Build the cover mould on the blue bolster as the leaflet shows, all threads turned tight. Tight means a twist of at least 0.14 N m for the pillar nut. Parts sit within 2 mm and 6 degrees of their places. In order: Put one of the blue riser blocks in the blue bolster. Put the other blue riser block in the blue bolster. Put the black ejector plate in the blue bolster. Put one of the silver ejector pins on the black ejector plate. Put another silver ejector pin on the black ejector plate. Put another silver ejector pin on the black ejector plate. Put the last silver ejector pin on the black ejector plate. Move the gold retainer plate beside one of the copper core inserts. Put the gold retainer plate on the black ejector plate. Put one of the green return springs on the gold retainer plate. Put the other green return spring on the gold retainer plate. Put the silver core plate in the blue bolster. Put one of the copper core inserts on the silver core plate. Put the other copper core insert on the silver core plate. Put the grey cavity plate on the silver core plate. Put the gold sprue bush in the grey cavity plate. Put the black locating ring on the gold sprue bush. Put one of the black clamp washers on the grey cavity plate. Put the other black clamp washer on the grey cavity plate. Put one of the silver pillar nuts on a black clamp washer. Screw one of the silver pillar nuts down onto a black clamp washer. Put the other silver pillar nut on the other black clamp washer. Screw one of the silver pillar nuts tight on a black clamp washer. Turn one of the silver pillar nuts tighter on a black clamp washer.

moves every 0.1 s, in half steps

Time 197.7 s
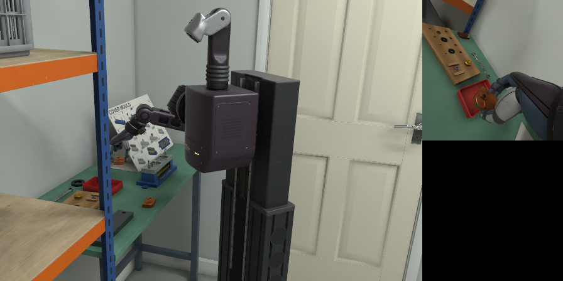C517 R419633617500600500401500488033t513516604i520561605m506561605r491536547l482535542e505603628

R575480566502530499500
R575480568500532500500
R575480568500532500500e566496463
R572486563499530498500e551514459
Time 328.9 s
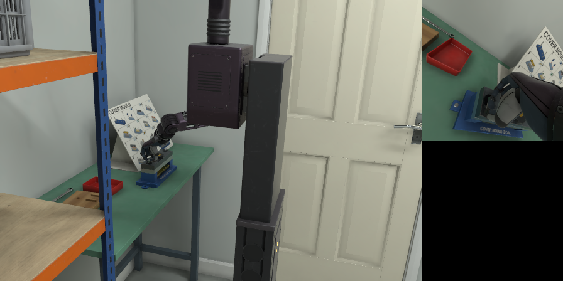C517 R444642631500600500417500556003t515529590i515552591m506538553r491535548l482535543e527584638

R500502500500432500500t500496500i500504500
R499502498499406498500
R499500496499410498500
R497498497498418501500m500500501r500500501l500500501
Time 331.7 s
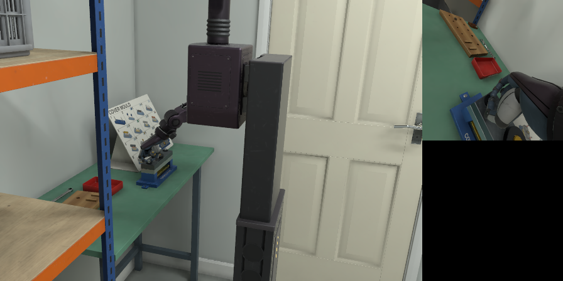C517 R444642631500600499401500488002t514529589i516549592m506537554r492535549l482533544e523565650

R503500497502578499500e537564463
R504500499502592499500
R504500501502596501500
R504500499502586501500t501504498i500494497r500501499l500501500
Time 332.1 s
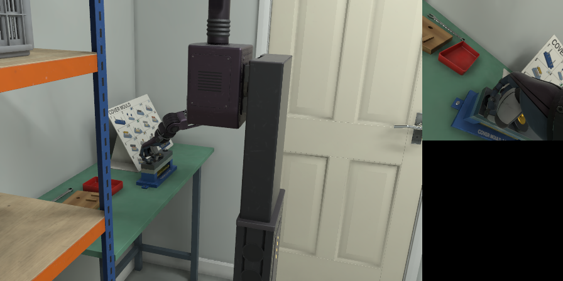C517 R444642631499600499414500551002t514529590i516549592m506538553r492535548l482534543e528581640

R504500499502548499500t500501499i500498499r500500499l500501500
R504500499502500499500t499499500i500501500r500499500l500499500
R502500499502446499500t499497500i500503500r500499501l500499500
R501502498499410498500t499495501i500504500
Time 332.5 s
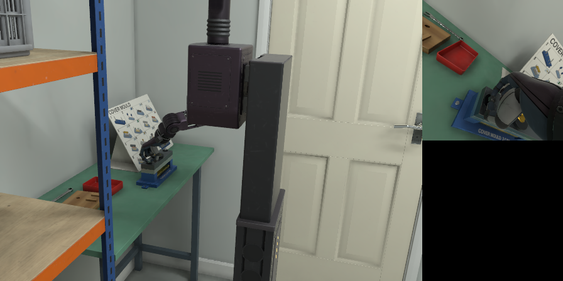C517 R444642631500600500408500539006t514526590i516553592m506538553r492535548l482534543e528582639

R499500498499402498500t500497500
R499500498500406500500i500502500
R499498498500418500500
R499498502500432500500e458444528
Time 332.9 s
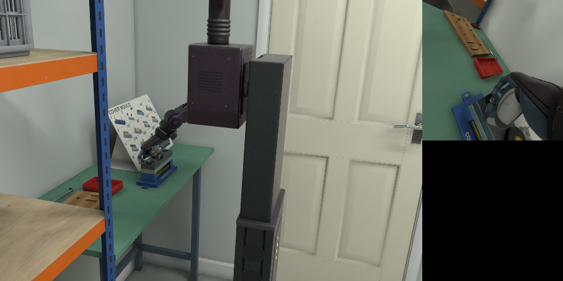C517 R444642631501600500403501474010t514524590i516555592m506538553r492535548l482534543e523566650

R499498504501440502500i500502500m500500501
R499500502500442500500t500499500i500501500m500499502r500500501l501500501
R499500498500432500500i499500500m500499506r500499503l500500503
R498498494498420501500i499500500r500499503l500499504
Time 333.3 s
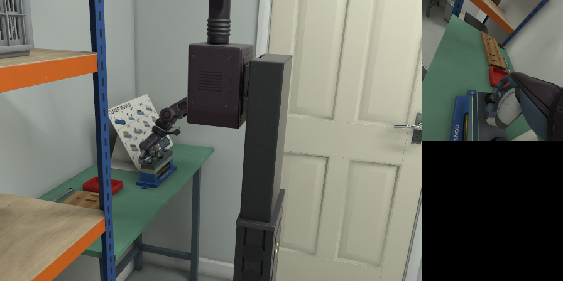C517 R444642632500600501427501432010t514524590i515556592m506537557r492534550l482534545e516563652

R498498492498410501500t501504501i500495500m500500507r500499506l500499506
R496498495500402500500i500495500
R497498497500414500500i500495500
R499498496500454500500t500502500i499500500
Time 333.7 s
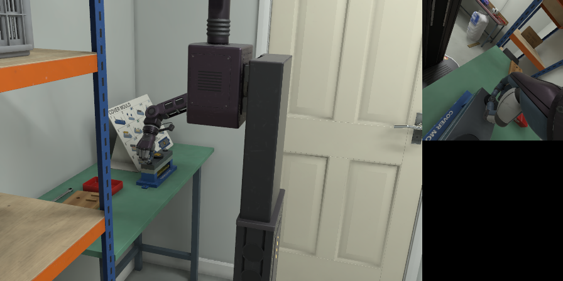C517 R443642631500600499481499402005t515527591i515552592m506537562r492533555l482533550e505570649

hold
Rt500499499i501497499
Rt500502498i501493497m500500498r500501498l501500498
R499500498502520499500m500500497r500500497
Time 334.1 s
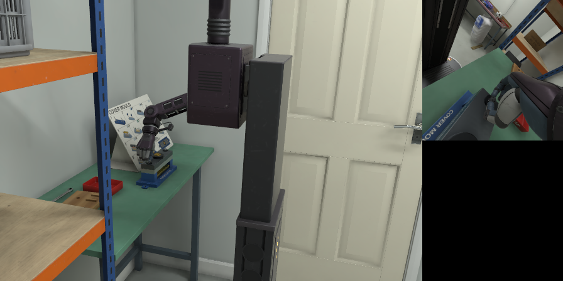C517 R443642631500600500481500402004t514527590i515550591m506537561r492534554l482533549e504570648

R500500500502564499500i501495498l501500498
R502500501500592500500t501503499m500500497r500500498l500500498e559468519
R503498503501592502500t501504499r500500498l500500498
R503500503500586500500i501494498m500500497r500500498l500500498
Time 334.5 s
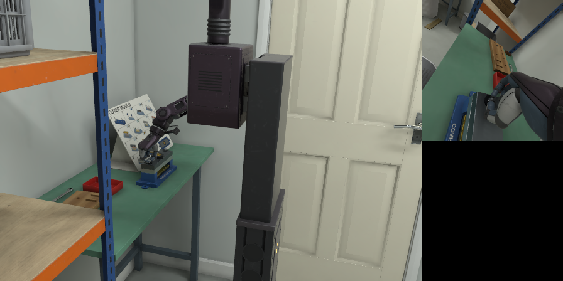C517 R443642631500600501427501432003t514528590i515550592m506537558r492533551l482533547e514565651

R502500501500576500500t501505498i501493497r500500498l501501498
R504500499501566502500t501505498i501491496m500500497r500500498e528490503
R504500499499560502500t501506497r500500498l500500498e535514492
R503500497498562501500m500500498r499501498l500500498
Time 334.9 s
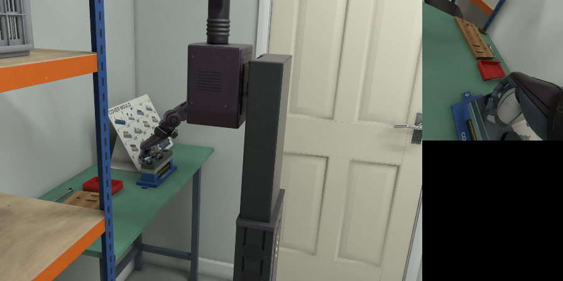C517 R443642631500600499403500474002t515529589i515550592m506537554r492533549l482533544e520563651

R503500497500572500500m500501498e542552472
R504500499502582501500l500501499
R504498501502594501500r500501499
R504498501502602499500
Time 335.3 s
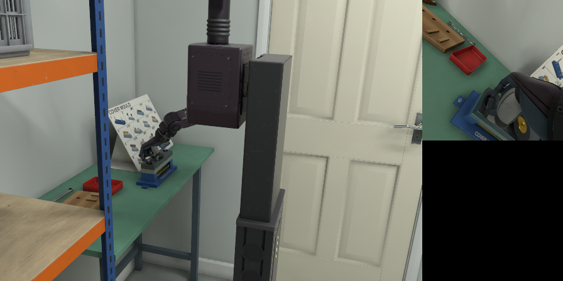C517 R444642631500600499407500537003t515529589i515549592m506538553r492535548l482534543e528577643

R504498501502576501500t500503499i501496498
R504498499502530501500t499500500i500500499r500499501
R504500499502474499500t500498500i500502500
R502502499501424498500t500495501i500504500
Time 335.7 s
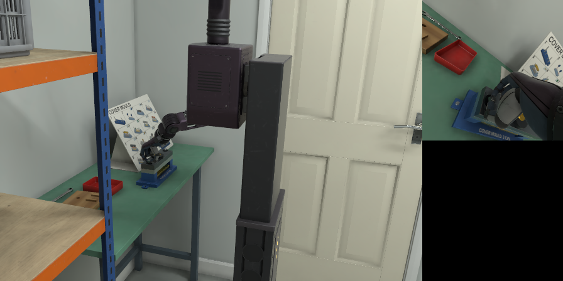C517 R444642631500600500409500542005t515527590i515552592m506538553r492534548l482534543e529583638

R500500500500406500500t500495500i500503500
R499500498498410501500t500498500
R499500498498416501500
R500498500500428500500
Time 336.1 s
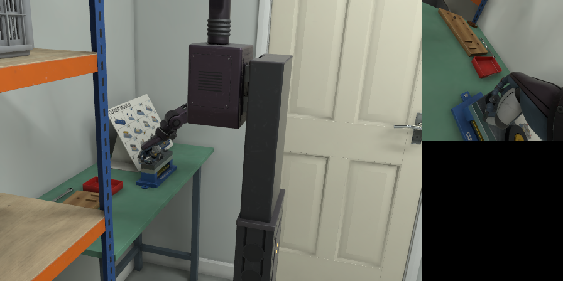C517 R444642631500600500402500478009t515524590i515555592m506538553r492534548l482534543e523566650

R499498502500438500500i499501500
R498500501500442500500
R498500499500438500500
R499498496500424500500
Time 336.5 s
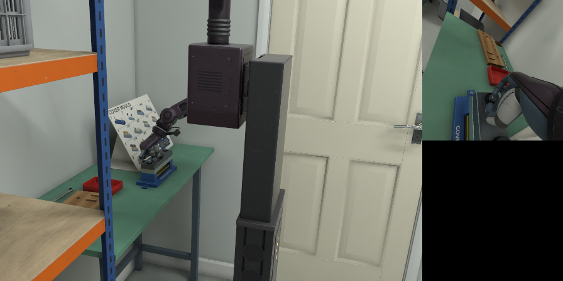C517 R444642632501600501418501442010t515524590i514555591m506538553r492534548l482534543e517563652

R498498494500410500500t500504500i500496500m499499510r500500507l500499507e457526489
R498498492498400501500t500504501i501495500
R498498494498398501500i500501500l500499505
R499498496500432500500i500502499m500500502
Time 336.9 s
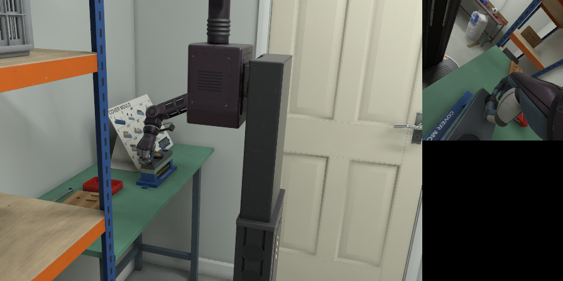C517 R443642631500600499483499402005t515528591i515554592m505537562r492534555l482533550e505570649

R499498498502474499500t500499499i500497499
Rt500503497i501492497m500500498r500500498l500500498
Rt501506496i502490496m500500497l501500498
R501500498500506500500r500500497
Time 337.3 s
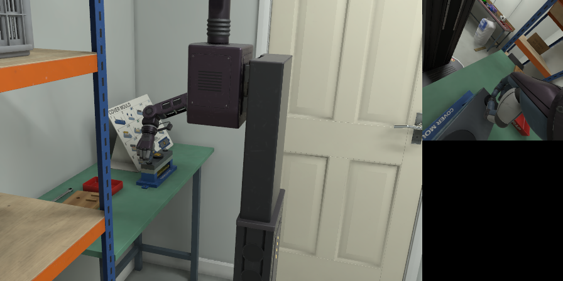C517 R443642631500600500488500401003t515528589i515551591m505536560r492534554l482533548e503571648

R500500500500542500500t501506498i501492497m500500497l501501498
R502500501502584499500r500500498
R504500501502600499500m500500497r500500498l500500498e566466519
R503502503500598500500r500500498l500500498
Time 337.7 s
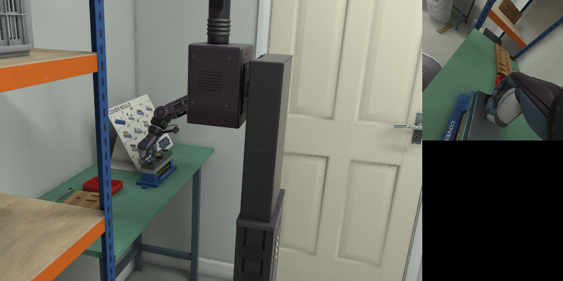C517 R443642631501600501434501424002t515529590i515551591m505537557r492534551l482533546e512566650

R503502503501586502500m500500497r500500498
R502500501501572502500t500506497i502491496r500500498l500500498
R504500499498562501500m500500498r500501498l500501498
R503500497498558501500t500505498m500501498e535518490
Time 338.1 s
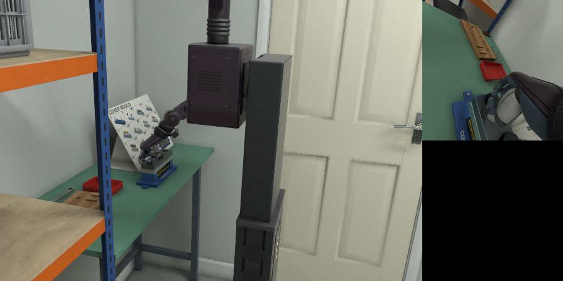C517 R444642631501600500405501468001t515530589i516550591m505537554r492534548l482534543e519562652

R503500495500566500500e547548474
R503500497501578502500t501506498r499501499l500501499
R502500499502588501500
R502500499502600501500
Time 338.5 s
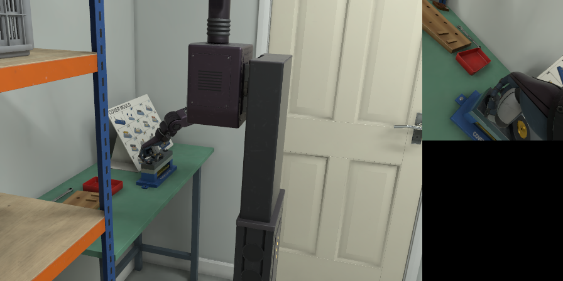C517 R444642631501600499404501527002t514529590i516550591m505538553r491535547l482535543e527574645

R504498501502596501500t501504498i500494497
R504498501502556501500t500501499i500498499
R502500499502502499500t499499500i500501500
R502500499500448500500t499497500i500503500
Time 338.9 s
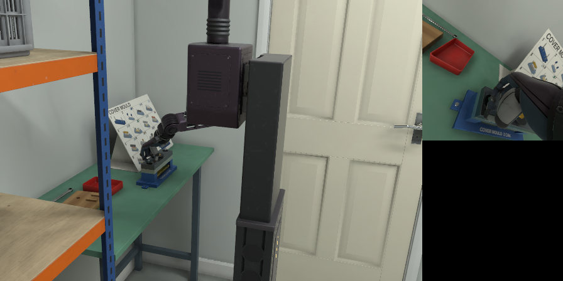C517 R444642631500600500416500554003t514528590i516551592m505538553r491535547l482535542e529585637

R499500498500412500500t499496500i500504499
R499500498500406500500
R499498498500412500500t500498500i500501500
R498498499498422501500
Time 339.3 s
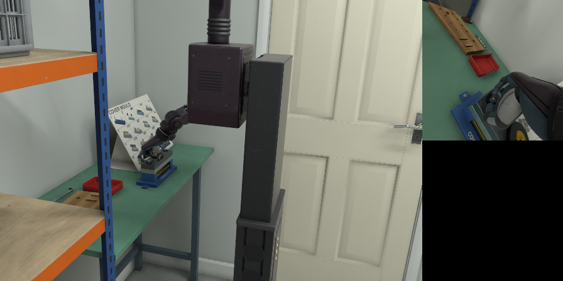C517 R444642631501600500401501485009t514525590i516555591m505538553r491535547l482535542e525569648

R498498501498434501500
R499496504500440500500m500500501r500500501l500500501
R499498502500442500500
R497498497500430500500
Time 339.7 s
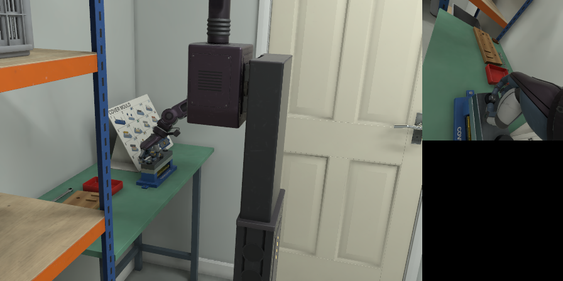C517 R444642632501600500418501442009t514525590i516555591m505538553r491535548l481535543e518563652

R498498494500416500500
R498498494499406502500t501504501i499500500m500499509r500499507l501498507
R496498495499398502500
R496498495500412500500e434520485
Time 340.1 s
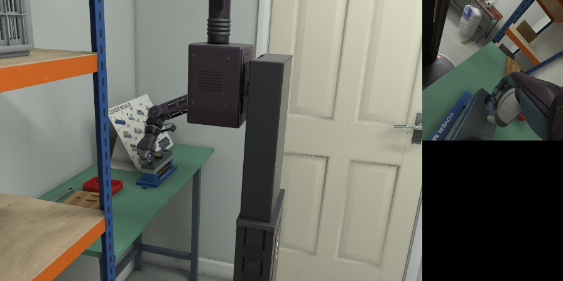C517 R443642631499600499476499403006t514527591i515555591m505536562r491534554l482533550e507570649

R499498496502454499500t500502500r500500502
Rt500499499i500498499
Rt501502498i501495498m500500498r500500498l500500498
Rt501505497i501492497m500500497
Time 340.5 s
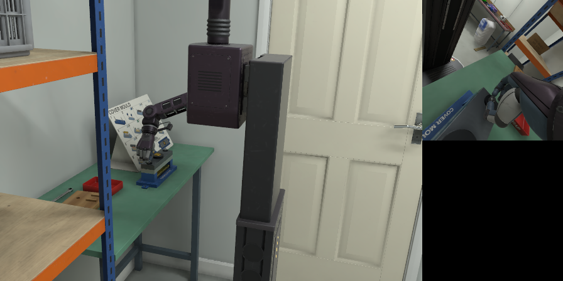C517 R443642631499600500488500401005t515527590i515553591m505536562r491534555l482533550e503570648

Rt501506497r500500498l501500498
Rt501506497i501494498m500500497r500500498l501500498
R500500500500522500500r500500498
R502502499500564500500t500507498i501494498m500500497r500500498l500500498
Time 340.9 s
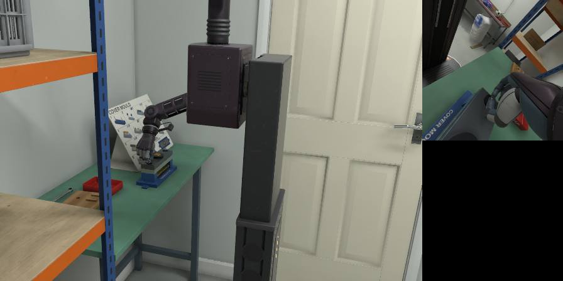C517 R443642631500600500475500403002t516529589i515551590m505536558r491534552l482533547e504570648

R502500501500594500500i501493498r500500498l500500498
R502500501500598500500m500500497r500500498
R502502501502594499500t500506497i501492497r500500498l500500498
R502502501500580500500
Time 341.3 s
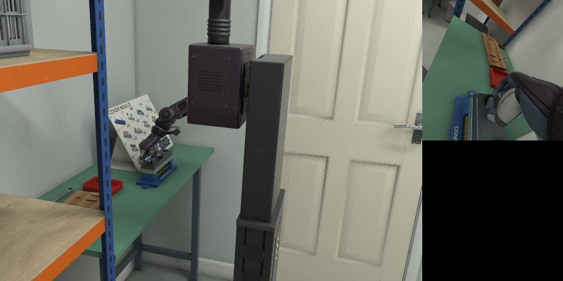C517 R444642631500600501418501443002t515530590i515552591m505536554r492534549l482533545e516564652

R502502499498566501500i502492496m500501498r500501498l500501498
R502502499498560501500e529508494
R501500498500564500500
R503500497502572499500e542552472
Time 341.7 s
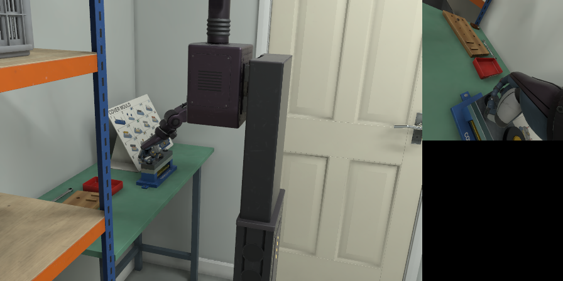C517 R444642631501600499402500480002t515530589i516552591m505537553r492535548l482534543e522565650

R501500498502580501500
R502500499501592502500
R502500499501602502500t501505498r500501499l500501500
R502500501502576499500t500502499i500496498r500501500
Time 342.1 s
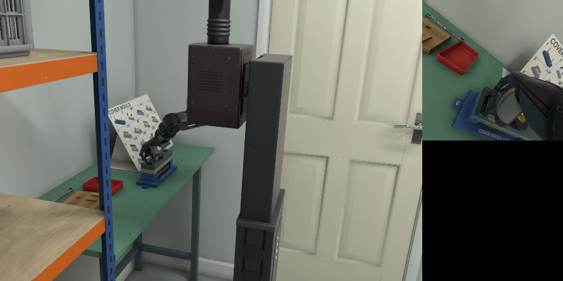C517 R444642631499600499415500552002t515530589i516552591m505537553r492535547l482535543e529582639

R502500499502528499500t499500500i500501500r500499500l500499500
R500500500502472499500t500497500i500503500r500499500l500499500
R500502500499424498500t500496500i500504500
R498502499499406498500
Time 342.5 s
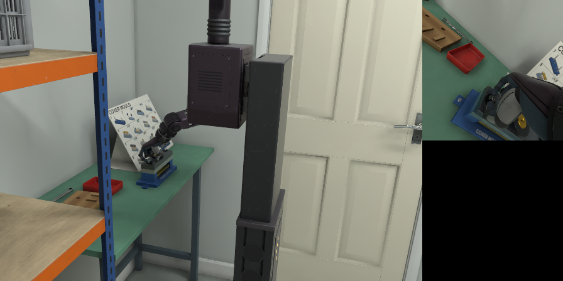C517 R444642631501600500403501525007t515527589i516555591m505537553r492534547l481534543e528579642

R498498499500410500500
R497498497498416501500
R498498499498428501500r500500501
R499498502501438502500t500499500m500500501l500500501
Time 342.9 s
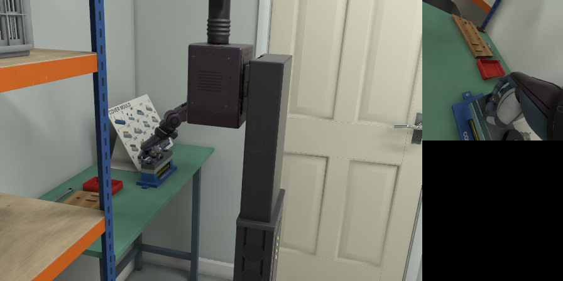C517 R444642631501600500404501472008t515526589i516555591m505537553r492534548l481534543e521564651

R499498502501442502500
R498498501500438500500r500500501
R499498496500424500500e465516495
R498498492498410501500t500504501i499496500m500499509r500499507l501499506
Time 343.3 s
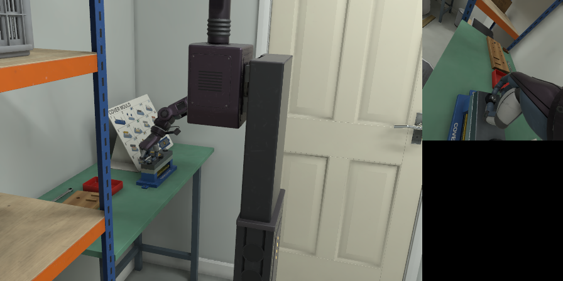C517 R444642632500600501435501424009t515525589i516556591m505537554r492534549l481534544e515564651

R496498493498400501500i499500500
R496498495500400500500i499501500r500500505
R499498496500432500500t500498500i499500500
R499498498t500500499i500496499m500500499
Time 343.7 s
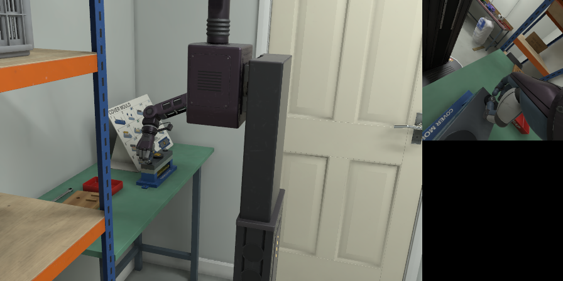C517 R443642631500600499487499401006t515527590i515555591m505536562r492534555l482533550e503570648

R501498498502496499500t500504498i501493498m500500497r500500498l500500498
Rt501507497i502491497l501500498
R502500499502504499500m500500497r500500497l501500498
R502500499502542499500t501506497i501493497m500500497l501500498
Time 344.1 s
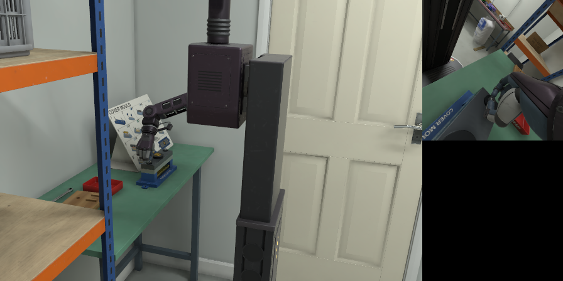C517 R443642631500600500486500401002t515529589i516551591m505536559r492534553l483533548e503570648

R502502499500584500500r500500498l500500498
R502500501500598500500t501507497m500500497r500500498l500500498e566464519
R503500503502598499500t500507497r500500498l500500498
R502502501500588500500m500500498r500500498
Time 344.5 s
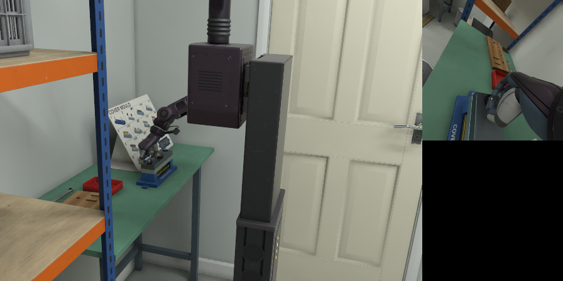C517 R443642631501600501422501437002t515529589i515551591m505536555r492533550l482533545e515564651

R502500499499572502500
R504500499499562502500t500506498m500501498r500501498l500501499e527498499
R503500497500558500500e534522488
R503500495500564500500e543546475
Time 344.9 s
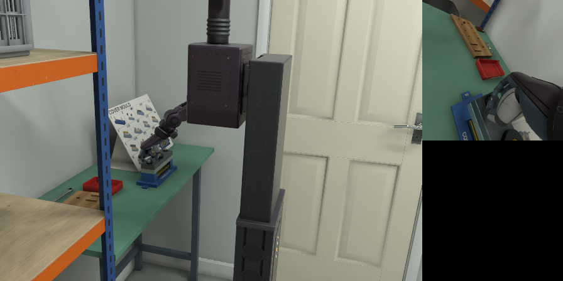C517 R444642631501600500404500473002t515530589i515551591m505537553r492534549l482534544e521564651

R501502498500578500500
R501500498501588502500i502491496r499501499l500501499
R502500499502600501500
R502500499502598501500t501504498i501494497
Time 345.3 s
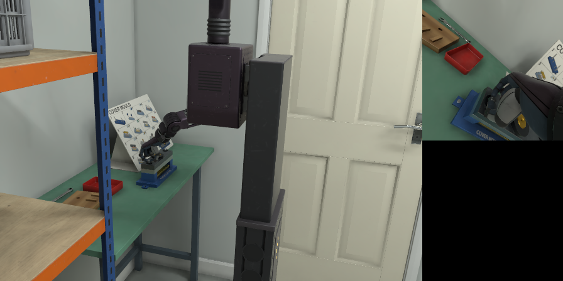C517 R444642631500600500410500545002t515530590i516551591m505537553r491535548l482535543e528579641

R504500499501556502500t500501499i499498499r501500500l500499500
R502500499500502500500t500499500i499502500r501499501l500499501
R500500500502448499500t500496500i500504500
R500500500502412499500i500504500
